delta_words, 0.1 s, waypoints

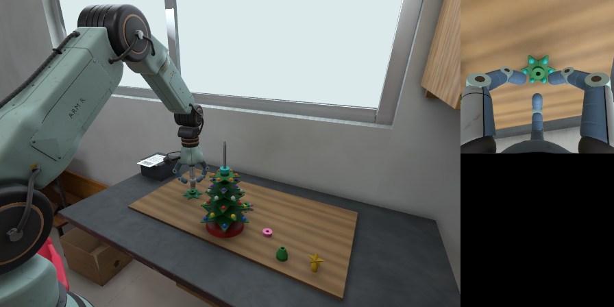R -135 427 789, -1 100 -1, -20 1 98, 37, tips 0 -27 133, 23 13 133, -23 13 133. Base. Camera 482, 0 36 93, 100 0 0

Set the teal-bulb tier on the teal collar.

R left 1 down 10 away 1 tipaway 0 open 1t500500500i500500500m500500500 B501500500
